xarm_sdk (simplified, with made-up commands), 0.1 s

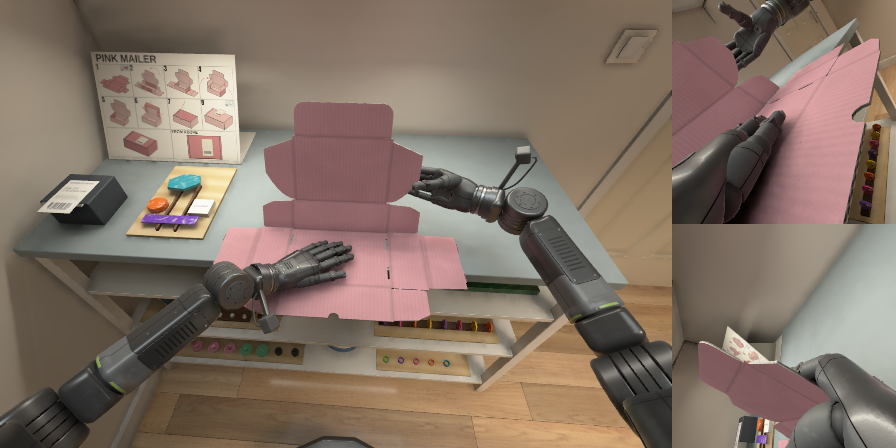R 587 -127 1025, -10 98 18, 93 16 -34, 96, tips 15 -12 123, 21 105 124, 3 107 125, -13 107 122, -28 104 102. L 456 53 810, 21 -34 -92, -57 72 -40, 29, tips 56 -104 74, 27 -143 97, 4 -154 101, -18 -145 97, -40 -122 86. Base. Head 2 45. Camera 83 2 1409, 69 3 -72, 4 -100 0
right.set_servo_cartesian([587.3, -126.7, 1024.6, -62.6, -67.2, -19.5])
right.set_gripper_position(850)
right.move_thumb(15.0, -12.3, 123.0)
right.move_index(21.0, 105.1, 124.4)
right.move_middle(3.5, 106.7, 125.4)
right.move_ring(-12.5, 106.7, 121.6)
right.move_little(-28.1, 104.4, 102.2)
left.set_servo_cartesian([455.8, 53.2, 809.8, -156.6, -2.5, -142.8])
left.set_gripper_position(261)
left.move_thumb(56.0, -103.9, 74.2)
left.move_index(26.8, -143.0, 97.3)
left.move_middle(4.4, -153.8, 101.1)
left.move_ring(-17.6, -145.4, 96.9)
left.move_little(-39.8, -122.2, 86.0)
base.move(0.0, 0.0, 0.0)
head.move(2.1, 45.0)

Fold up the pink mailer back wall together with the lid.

right.set_servo_cartesian([549.0, -124.4, 1028.4, -65.4, -76.6, -15.3])
right.move_thumb(14.9, -12.0, 123.1)
right.move_index(21.2, 104.9, 125.0)
right.move_middle(3.5, 106.4, 125.5)
right.move_ring(-12.6, 106.7, 121.6)
right.move_little(-28.1, 104.3, 102.2)
left.set_servo_cartesian([451.2, 55.4, 794.8, -160.3, -3.5, -142.8])
left.set_gripper_position(130)
left.move_thumb(55.5, -103.7, 74.6)
left.move_index(25.9, -139.4, 101.5)
left.move_middle(4.3, -145.0, 110.4)
left.move_ring(-16.8, -136.6, 105.5)
left.move_little(-39.1, -118.8, 89.7)
base.move(-0.2, 0.0, 0.0)
head.move(1.9, 44.9)
